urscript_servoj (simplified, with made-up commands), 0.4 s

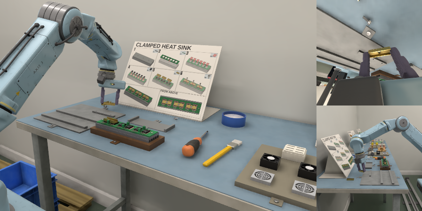R joints -1 43 17 75 -35 90 -52, 614 117 42, -21 0 -98, 68 -71 -15, 45. Torso joints 356. Base. Camera -156 -639 335, 81 52 -28, 54 -84 2
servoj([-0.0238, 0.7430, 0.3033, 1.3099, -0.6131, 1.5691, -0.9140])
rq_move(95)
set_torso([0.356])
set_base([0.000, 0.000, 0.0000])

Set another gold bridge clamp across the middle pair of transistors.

servoj([0.0690, 0.5916, 0.2810, 1.5067, -0.5163, 1.4438, -0.7987])
rq_move(115)
